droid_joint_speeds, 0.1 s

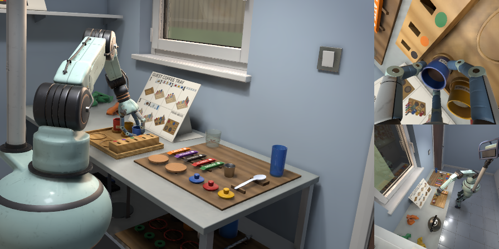R joints -47 60 62 -31 60 -41, 509 407 57, 28 -29 -92, -21 92 -35, 49, tips 0 -31 146, 28 17 146, -29 16 146. Torso joints 319. Base. Camera -405 -921 560, 65 71 -28, 75 -66 5

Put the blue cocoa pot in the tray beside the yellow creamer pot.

[0.00, 0.00, 0.00, 0.00, 0.00, 0.00, 0.66, 0.000, -0.046, 0.011, 0.071, 0.045, 0.020, -0.071, 0.035, 0.020, 0.000, 0.000, 0.000, 0.00]
